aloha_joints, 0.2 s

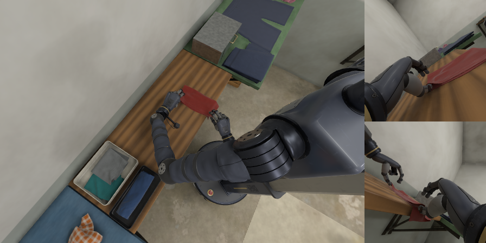R joints -1 1 -82 67 78 95 -67, 323 47 34, 89 -13 -43, 43 -6 90, 30, tips 15 24 124, 24 70 125, 6 70 125, -10 40 66, -21 39 59. L joints 19 37 -44 68 -31 47 61, 513 141 37, 31 -65 -70, -30 63 -72, 30, tips 15 -24 124, 24 -70 125, 6 -70 125, -10 -40 66, -21 -39 59. Torso joints 797. Base. Camera 121 445 876, 29 -25 -92, -54 -84 7
[0.325, 0.647, -0.762, 1.195, -0.533, 0.819, 1.072, 0.32, 0.015, -0.024, 0.124, 0.024, -0.070, 0.125, 0.006, -0.070, 0.125, -0.010, -0.040, 0.066, -0.021, -0.039, 0.059, -0.024, 0.016, -1.424, 1.174, 1.363, 1.653, -1.163, 0.31, 0.015, 0.024, 0.124, 0.024, 0.070, 0.125, 0.006, 0.070, 0.125, -0.010, 0.040, 0.066, -0.021, 0.039, 0.059, 0.797, 0.000, 0.000, 0.000]

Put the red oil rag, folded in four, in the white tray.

[0.284, 0.670, -0.714, 1.228, -0.542, 0.833, 1.088, 0.37, 0.015, -0.022, 0.124, 0.024, -0.072, 0.125, 0.006, -0.072, 0.125, -0.010, -0.040, 0.066, -0.021, -0.039, 0.060, -0.037, 0.064, -1.453, 1.219, 1.339, 1.649, -1.159, 0.38, 0.015, 0.021, 0.124, 0.024, 0.073, 0.125, 0.006, 0.073, 0.125, -0.010, 0.041, 0.066, -0.021, 0.039, 0.059, 0.797, 0.000, 0.000, 0.000]
